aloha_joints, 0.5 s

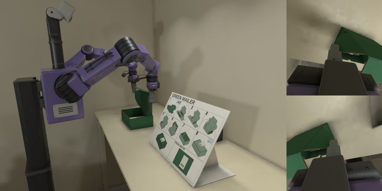R joints 127 24 49 89 -27 -77 85, 543 -99 195, 2 13 -99, -33 -93 -13, 0. L joints 133 27 29 79 -12 -79 46, 583 245 195, -1 -13 -99, 9 -99 13, 0. Torso joints 825. Base. Camera -30 -1139 476, 44 88 -21, 89 -45 -4
[2.319, 0.477, 0.505, 1.371, -0.209, -1.387, 0.798, 0.00, 2.221, 0.416, 0.862, 1.546, -0.471, -1.344, 1.492, 0.00, 0.825, 0.000, 0.000, 0.000]

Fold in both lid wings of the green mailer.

[2.405, 0.443, 0.505, 1.558, -0.224, -1.282, 0.880, 0.00, 2.229, 0.312, 0.900, 1.576, -0.462, -1.288, 1.586, 0.00, 0.824, 0.000, 0.000, 0.000]
